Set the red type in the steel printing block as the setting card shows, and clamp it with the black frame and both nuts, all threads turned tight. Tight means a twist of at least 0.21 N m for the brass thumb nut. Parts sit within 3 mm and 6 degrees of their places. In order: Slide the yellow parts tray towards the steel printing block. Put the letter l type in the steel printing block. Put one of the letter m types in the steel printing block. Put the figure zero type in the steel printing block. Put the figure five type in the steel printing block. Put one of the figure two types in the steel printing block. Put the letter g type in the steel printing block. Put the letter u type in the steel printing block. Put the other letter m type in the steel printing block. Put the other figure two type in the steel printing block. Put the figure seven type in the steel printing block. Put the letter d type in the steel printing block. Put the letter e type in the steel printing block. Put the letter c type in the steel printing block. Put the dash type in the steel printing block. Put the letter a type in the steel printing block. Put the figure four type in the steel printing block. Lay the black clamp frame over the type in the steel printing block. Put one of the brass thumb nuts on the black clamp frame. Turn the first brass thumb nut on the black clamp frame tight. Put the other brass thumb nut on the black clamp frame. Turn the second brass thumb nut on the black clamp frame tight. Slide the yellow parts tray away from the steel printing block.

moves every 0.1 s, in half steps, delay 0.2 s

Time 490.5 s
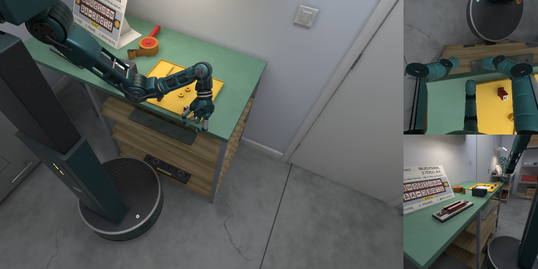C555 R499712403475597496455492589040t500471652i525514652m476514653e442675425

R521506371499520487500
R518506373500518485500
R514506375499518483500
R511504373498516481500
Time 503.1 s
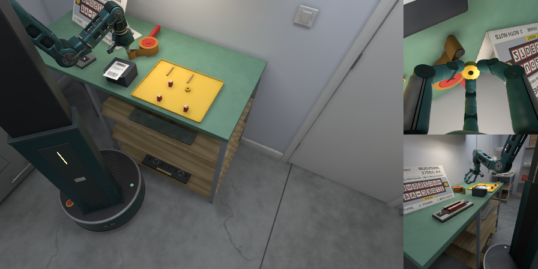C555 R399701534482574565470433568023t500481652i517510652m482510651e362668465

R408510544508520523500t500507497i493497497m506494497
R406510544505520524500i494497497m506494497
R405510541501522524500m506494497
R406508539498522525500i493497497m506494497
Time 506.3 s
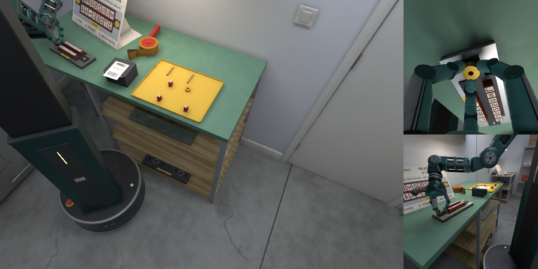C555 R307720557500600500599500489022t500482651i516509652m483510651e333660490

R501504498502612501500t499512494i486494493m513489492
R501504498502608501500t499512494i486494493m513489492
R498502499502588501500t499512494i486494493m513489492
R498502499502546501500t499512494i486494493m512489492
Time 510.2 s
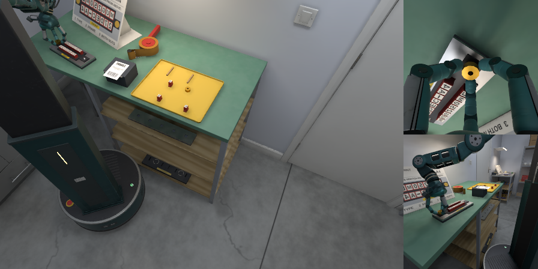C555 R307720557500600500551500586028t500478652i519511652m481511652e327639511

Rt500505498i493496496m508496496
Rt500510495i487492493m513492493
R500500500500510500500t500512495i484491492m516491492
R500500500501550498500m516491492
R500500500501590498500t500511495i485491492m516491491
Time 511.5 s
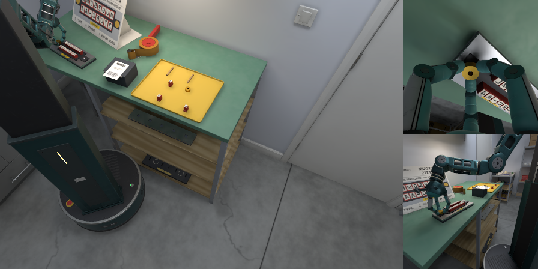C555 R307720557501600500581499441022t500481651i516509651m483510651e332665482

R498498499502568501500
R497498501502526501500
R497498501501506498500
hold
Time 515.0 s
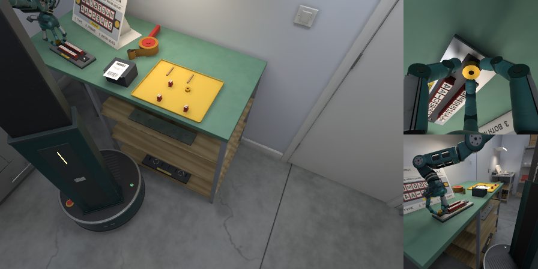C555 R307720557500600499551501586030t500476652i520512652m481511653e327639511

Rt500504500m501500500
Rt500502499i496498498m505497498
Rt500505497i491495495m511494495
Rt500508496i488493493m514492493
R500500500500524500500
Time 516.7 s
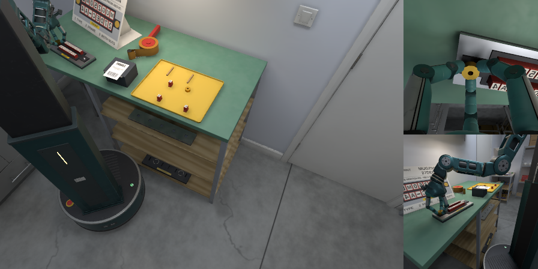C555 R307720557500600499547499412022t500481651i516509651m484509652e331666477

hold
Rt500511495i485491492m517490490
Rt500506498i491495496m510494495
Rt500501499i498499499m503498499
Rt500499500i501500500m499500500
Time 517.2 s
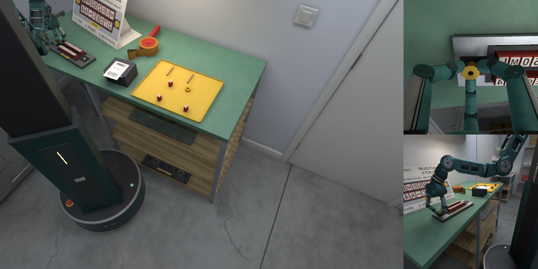C555 R307720557500600500541500409023t500480651i517510652m483510652e330667477

Rt500499500
Rt500498500i501501500m499501500
Rt500497500i502501499m499501499
Rt500498500i502501499m498501499
hold
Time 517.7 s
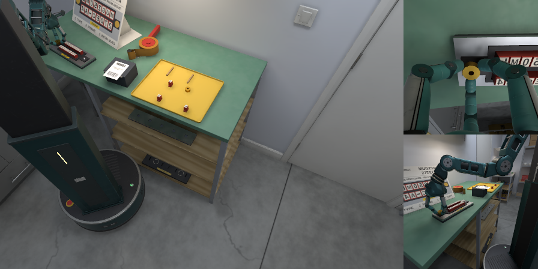C555 R307720557500600500541500409028t500478651i519511652m481511653e330667477

Ri502501500m498501500
Rt500498501i502501501m498501501
R501500498500486500500t500497501i502501501m498501501
R501500498498448499500
R501502498498412499500
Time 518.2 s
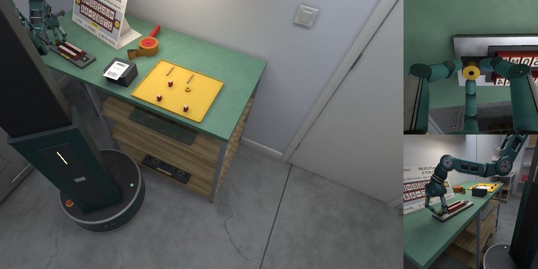C555 R307720557500600500545500411034t500475652i522513652m478513652e331667477

R499500502500394500500
R501500503502386501500t500499500i501501500
R501498503499384502500
R499498502499386502500
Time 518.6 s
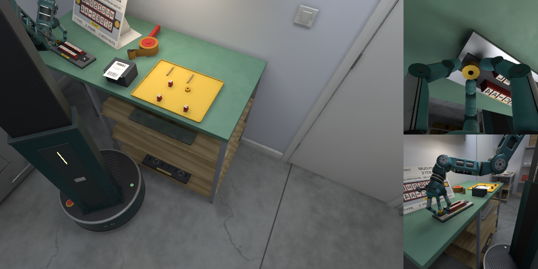C555 R307720557501600500597499476036t500474652i523513652m478513653e333663485

R499498502499386502500
R500500500498386499500
R500500500498390499500
R500498500500396500500
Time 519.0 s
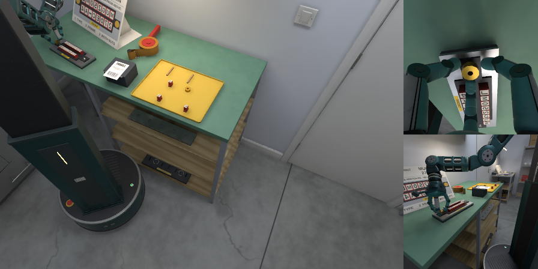C555 R307720557500600500587500549037t500473652i523513652m478513653e331651501

R500498500500430500500m498501500
R498498499497472501500
hold
hold
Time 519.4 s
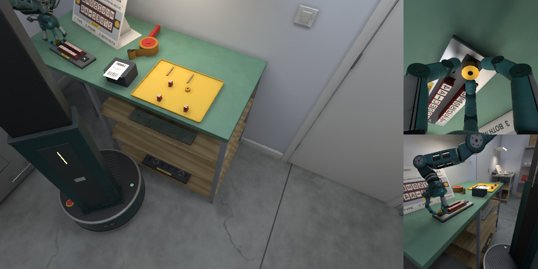C555 R307720557499600500551501586037t500473652i523513652m477513652e327639511

Rt500501500i499500500m501499500
Rt500504500i496498500m504498500
R500500500
Rt500504500i496498500m504498500
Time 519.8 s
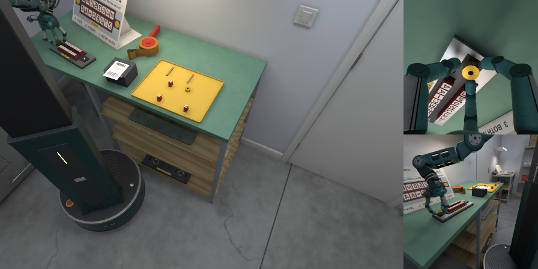C555 R307720557499600500551501586034t500475652i522513652m478513652e327639512

Rt500504500i496498500m504498500
Rt500504500i496498500
Rt500501499i497498499m503498498
Rt500505497i492496496m509495495
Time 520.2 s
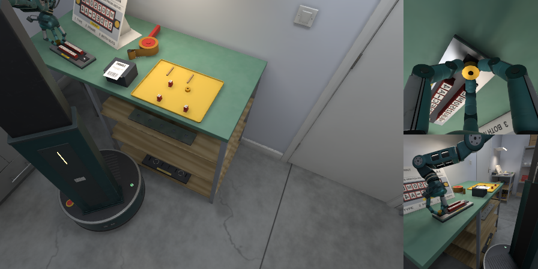C555 R307720557499600499551501586025t500479652i518510653m482511653e327639512

R500500500500504500500t500509495i488493493m513493493
R499500502501538498500
R499500502501580498500t500508497
R500498500502606501500
R502500501502614501500t500510496i488493494m514492493
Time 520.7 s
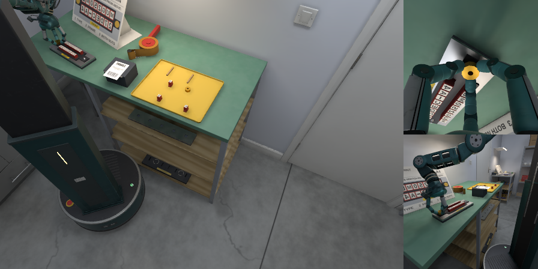C555 R307720557501600499567500574023t500480651i516509651m483510652e329646506

R500500500500614500500t500511495i486492492m516490491
R500500500500614500500t500512494i485491491m517490490
R500500500502614501500
R501498498502614501500m517490491
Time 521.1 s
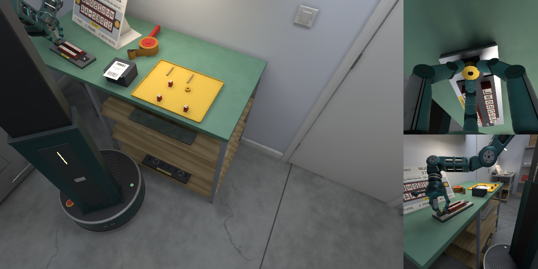C555 R307720557500600499599499487022t500481651i516509651m483510651e333660490

R501498498502612501500i485491492
R500500500501608498500
R498498499501580498500
R498498499502538501500
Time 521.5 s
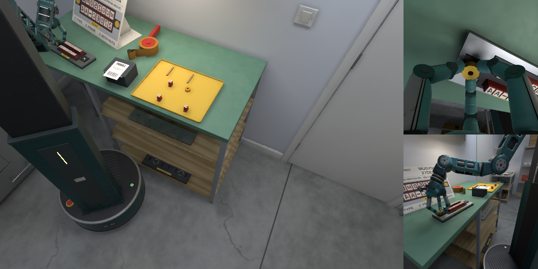C555 R307720557500600499564500423022t500481651i516509651m483510651e331666478

Rt500509496i487492493m514492493
Rt500507497i490494495m511493494
hold
Rt500504499i495497498m506496498
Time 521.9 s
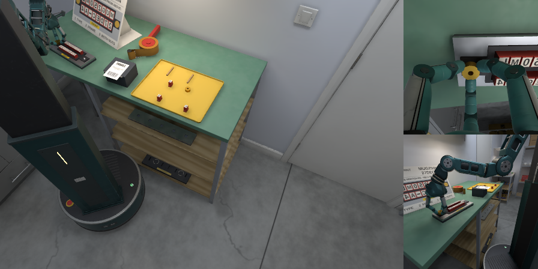C555 R307720557499600500541500409022t500481651i517510651m483510652e330667477

Rt500501500i499500500m501500500
Rt500499500i501500500m499500500
Rt500499499i501500499m499501499
R500500500t500498499i501501499m499501499
Rt500497500i502501500m498501500
R500500500t500498500i502501500m498501500
Rm498501500
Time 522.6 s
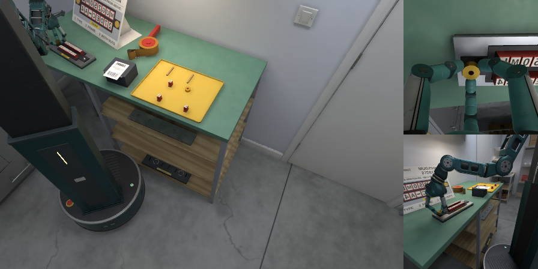C555 R307720557499600500541500409029t500477651i520511651m480511652e330667477

R501500498500476500500t500498501i502501501m498501501
R501502498498434499500i502501501m498501501
R502502501498404499500t500497501
R501500503500392500500m499501500
R501498503502388501500i501501500
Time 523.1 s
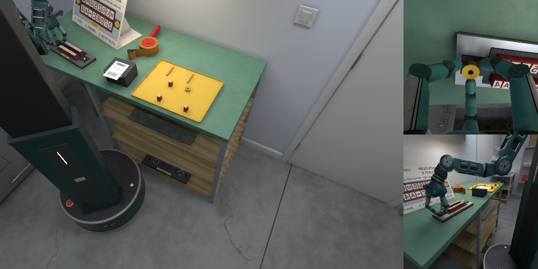C555 R307720556500600499568499427034t500475652i522513652m478513652e332665481

R499498502499386502500
R500500500499384502500
R500500500499384502500
R502500501498388499500
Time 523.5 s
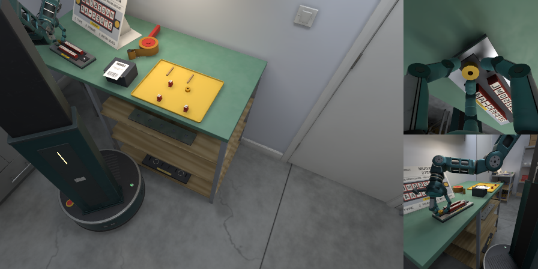C555 R307720557500600501599500515036t500473652i523513652m478513652e332657494

R499498502498392499500
R499498502500404500500
R501498498500442500500m498501501
hold
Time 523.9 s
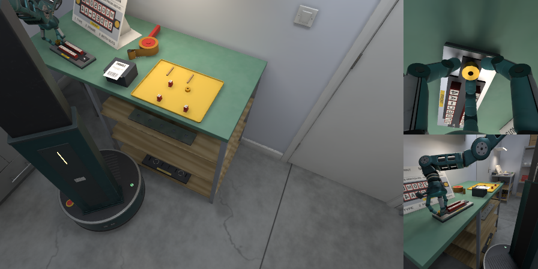C555 R307720557500600500558500582036t500473652i523513652m478513652e328642509

R499500497498498499500
hold
hold
Rt500503500i497498500m503498500
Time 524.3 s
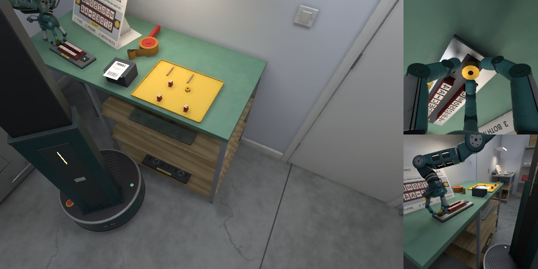C555 R307720557500600500551500586037t500473652i523513652m477513653e327639511

Rt500504500i496498500m505497500
Rt500504500i496498500
Rt500504500i496498500m505497500
Rt500504500i496498500m501499499
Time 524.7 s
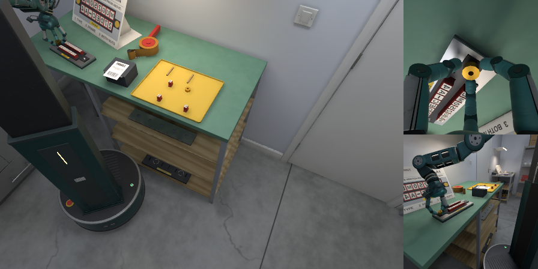C555 R307720557500600500551500586029t500477652i520511652m481511653e327639511

Rt500501500i497498499m504498498
Rt500505497i492495495m510494495
Rt500509496i488493493m514492493
R500500500500510500500t500508496
R499500502502552501500
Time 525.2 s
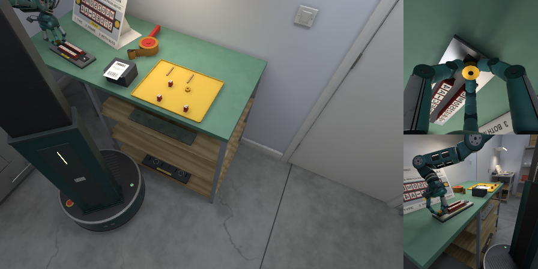C555 R307720557500600500551500586024t500480652i517510652m482510652e327639511

R499498502502592501500
R502498501500608500500t500508496i489494494m514492493
R500500500500612500500t500510495i487492493m515491491
R500500500502614501500t500512495i485491492m517490491
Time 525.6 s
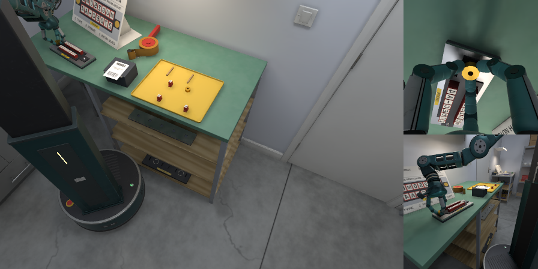C555 R307720557500600500590500544023t500480651i517510651m483510652e331652500

R500498500502616501500t500512495m518489490
R500498500500616500500i484491491
R500498500500614500500
R500498500502610501500
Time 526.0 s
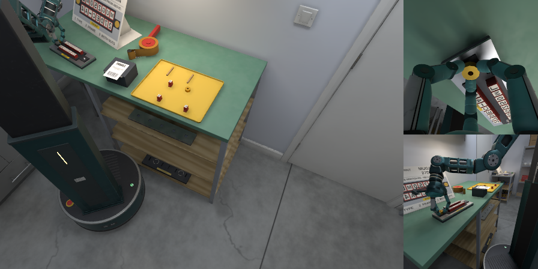C555 R307720557500600499595499470022t500481651i517510651m483510652e333663485

R500498500503602499500
R498498499503568499500
R497498501502528501500
Rt500508496i489493494m513492493
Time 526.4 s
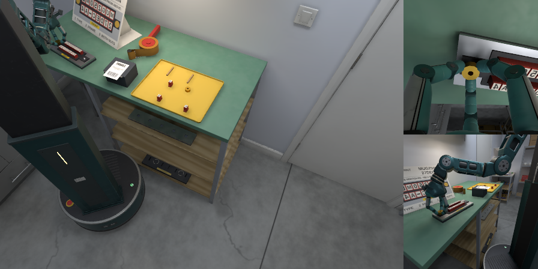C555 R307720557500600500543500410022t500481651i517510651m483510652e330667477

Rt500509496i488493494m514492493
Rt500508496i489493494m513492493
R500498500t500503499i495497498m505497498
Rt500499500i500500499m499500500
Rt500499500i501500500
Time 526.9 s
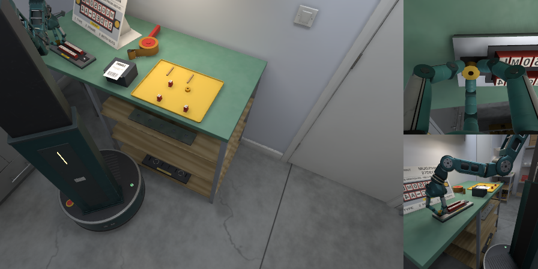C555 R307720557500600500541500409025t500479652i518511652m482511653e330667477

Rt500499500i501501500m499501500
Rt500498500i501501500m499501500
Rt500497500i502501500m498501500
hold
Rt500498500i502501500m497502499
Rt500498500i502501500
R500500500500496500500t500498501m498501500
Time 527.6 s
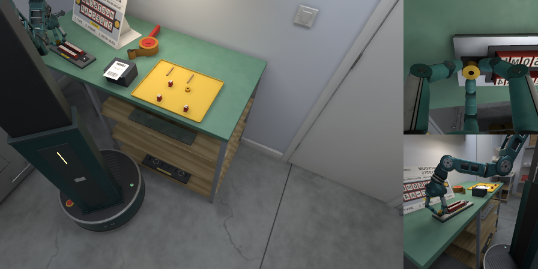C555 R307720557500600500541500409032t500476652i521512652m479512652e330667477

R500500500498464499500i502501501
R501502498498424499500
R500500500500398500500t500499500
R501500503502388501500
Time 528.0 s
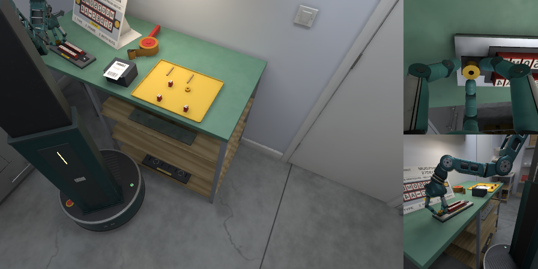C555 R307720557500600499558499418036t500474652i522513652m477513652e331666479

R501500503499386502500
R501498503499386502500
R499498502500386500500
R500500500500384500500
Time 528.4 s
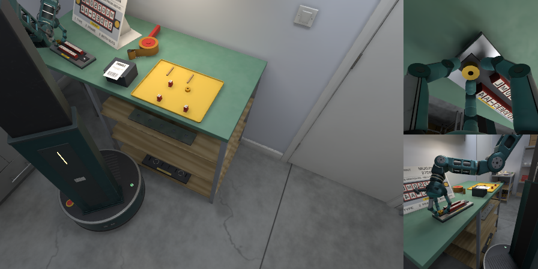C555 R307720557500600500599500489037t500473652i523513653m477513652e333659491

R500500500498388499500
R499498502498394499500
R500498500498416499500m498501501
R501498498497456501500
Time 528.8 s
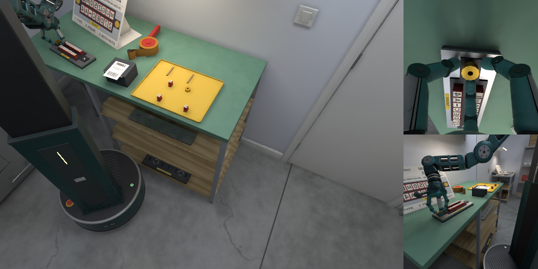C555 R307720557500600501567499574036t500473652i523513653m478513652e329645507

hold
hold
hold
Rt500505500i495497500m505497500
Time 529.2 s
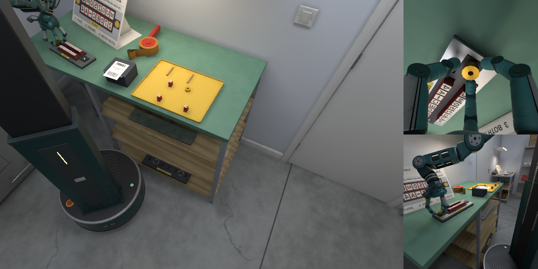C555 R307720557500600500551501586037t500473652i523513653m477513653e327639512

hold
Rt500505500i495497500m505497500
Rt500505500i496498500m504498500
Rt500503499i495497498m505497498
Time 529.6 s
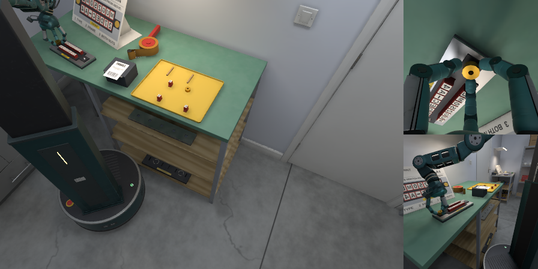C555 R307720557500600500551501586027t500478652i519511653m481511653e327639512

Rt500507497i490494495m510494495
Rt500508496i488493493m512493493
hold
R500500500500520500500
R500500500501560498500t500509495i487493493m513492493
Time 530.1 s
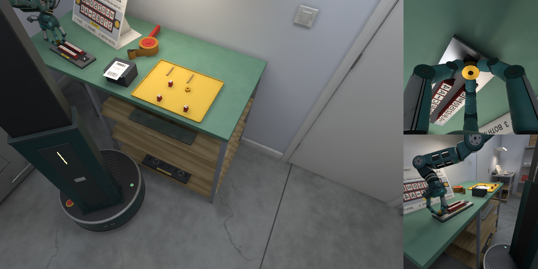C555 R307720557500600500551501586023t500480652i517510652m483510652e327639512

R500500500503592499500t500510495i486492493m515492492
R500500500502608501500t500511495i485491492m516491491
R500498500499614502500t500513494i483490490m518490490
R500498500500614500500
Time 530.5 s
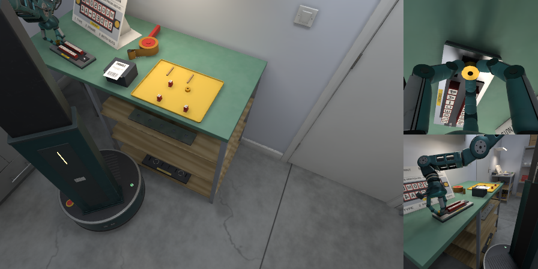C555 R307721557501600500587499550023t500480651i516510652m483510652e331653499

R500500500502614501500
R500498500502616501500
R500498500500614500500
R498498499501608498500
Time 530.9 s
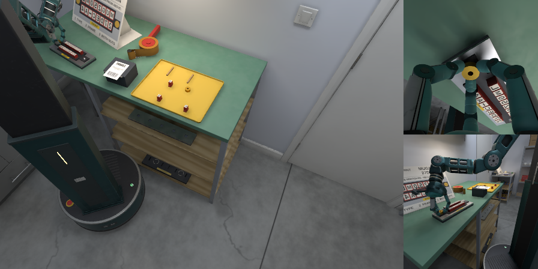C555 R307721557500600499590500456022t500481651i516509652m483510652e333663484

R498498499503598499500
R498498499502560501500
R497498501502522501500
hold
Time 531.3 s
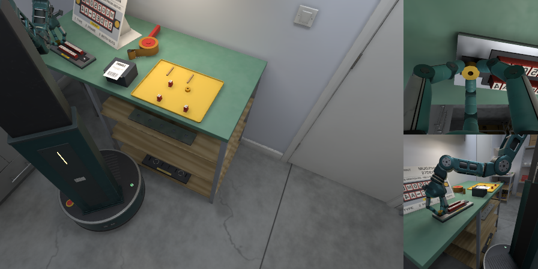C555 R307721557499600500543500410022t500481651i516509652m483510652e331667477

hold
Rt500509496i487493493m513492493
Rt500503499i495497498m505497498
Rt500499500i501500500m499500500
Rt500499500
Rt500498500i501500500m499501500
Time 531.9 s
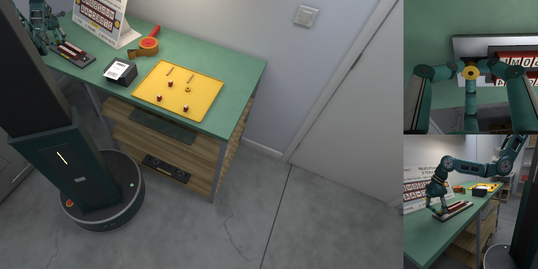C555 R307720557499600501541501409025t500480652i518510652m482510652e330667477

R500500500t500497500i501501500m498501500
Ri502501499m497502500
hold
hold
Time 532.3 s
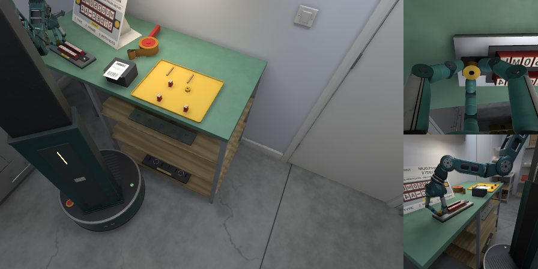C555 R307720557499600500541501409029t500477652i520512653m480511652e330667477

Rt500498500i502501500m499501500
R501500498500492500500i502501501m499501500
R501500498498456499500t500498501
R503502499498416499500
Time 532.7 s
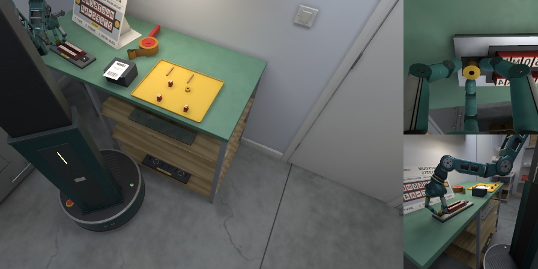C555 R307720557499600500543501410034t500475652i522513652m478513652e330667477

R502500501500396500500
R501500503500388500500t500499500
R499500502500386500500m499500500
R499498502499386502500
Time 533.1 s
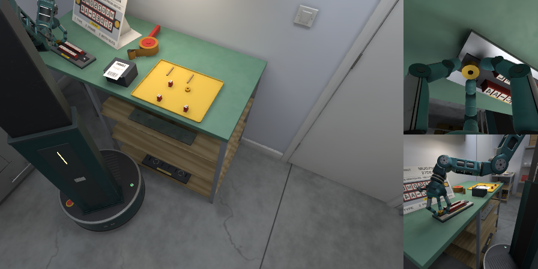C555 R307721557501600500592499461036t500474653i523513652m477513652e333663485

R499498502499384502500
R502500501500386500500
R500500500498390499500
R499498502498396499500
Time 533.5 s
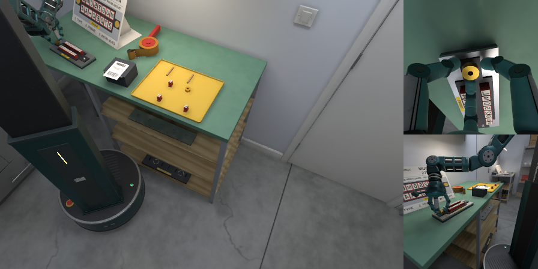C555 R307721557500600501584499555036t500473652i523513652m478513652e331652500

R502500501498422499500
R500498500497464501500
hold
R501498498
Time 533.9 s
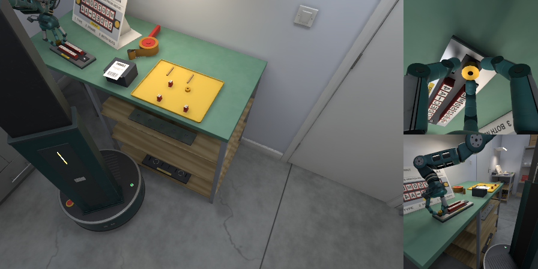C555 R307720557500600500551501586037t500473652i523513653m477513652e327639512

hold
hold
Rt500505500i496497500m504498500
hold
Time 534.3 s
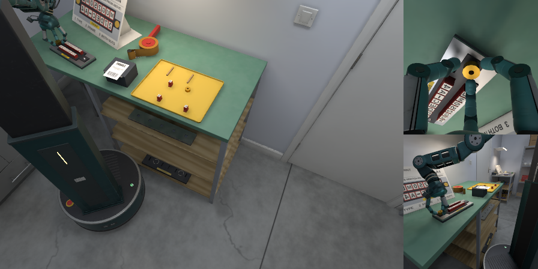C555 R307720557500600500551501586037t500473652i523513653m477513652e327639511

Rt500505500i495497500m504498500
Rt500505500i496498500m504498500
R500500500t500502499i497499499m502499499
Rt500505498i492496496m507496497
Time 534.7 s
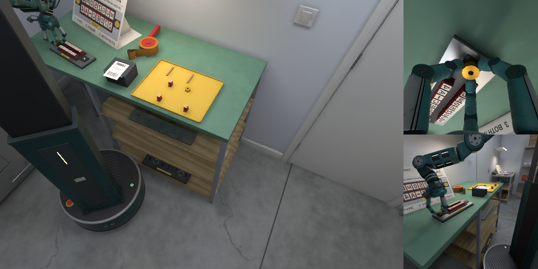C555 R307720557500600500551501586026t500479653i518511653m481511653e327639511

Rt500509496i487493493m512493494
Rt500510496i487492493m513493494
R500500500500522500500m513493493
R499500502503564499500
R502500501503596499500i488493494m512493494
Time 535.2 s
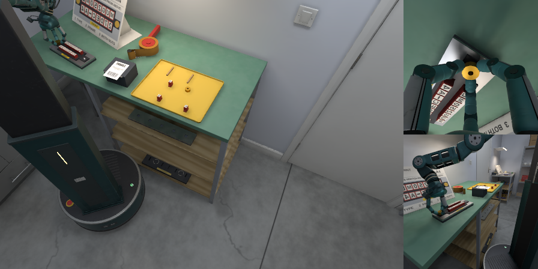C555 R307720557500600499553501585023t500480652i517510652m482510652e327641510

R502500501502610501500t500510495i487492493m514492493
R500500500499614502500t500512494i485491492m515491492
R500500500499616502500t500513493i483490490m517490490
R500500500502616501500t500513494
